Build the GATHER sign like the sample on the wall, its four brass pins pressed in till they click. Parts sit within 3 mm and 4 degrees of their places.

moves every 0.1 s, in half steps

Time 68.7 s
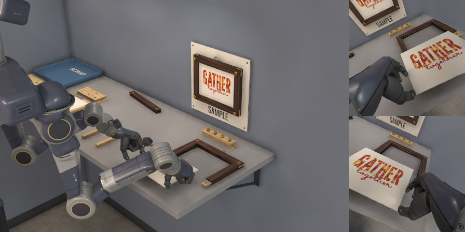C527 R494752603479595523574500567025t515519624i515575626m506543574r490540566l478539560e419741569 L457752645519595477424500435025t515481624i515426625m506456574r490460566l478461560e356740643

R531516461 L540512448
R513526480 L524524465t503499501
R501532496 L511530480
R493522504 L503520489
R491506505500500500500
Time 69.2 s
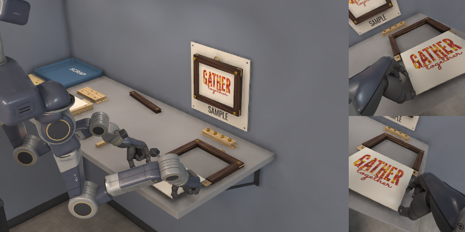C527 R498758598479595523574500567024t515519624i515574626m506543574r490540566l478539560e422741569 L462758640519595477424500435024t515481625i515426625m506456574r490460566l478461560e359739643

Ri501499499
hold
R494500508 Lt504500499
R493502512502496501500i501500500 L503496495500502500500
R494506516 L503498497500500500500
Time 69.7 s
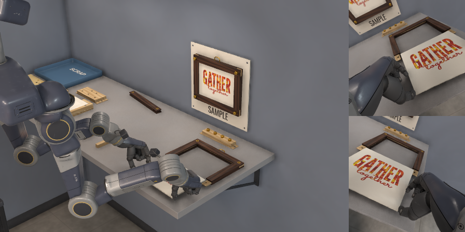C527 R498758599479595523574500567025t515519624i515574625m506543574r490540566l478539560e421741569 L462758640518596477424499435024t515481624i515426625m506456574r490460566l478461560e359739643

R496508516 L505502497
R495508512 L505506497
L505502495499502496500
R492502508i502500501
Li502502501
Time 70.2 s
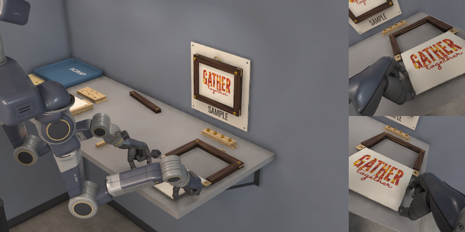C527 R499760600479595523574500567025t515519624i515575625m506543574r490540566l478539560e422741569 L462760641519596478424500435025t515481624i515426625m506456574r490460566l478461560e359739643

L502496491499502498500
Rt505501499
Lt504500501i502502500
R490498509504498499500 L502496493
R490498511t505500500i502499500 L503494495501502496500
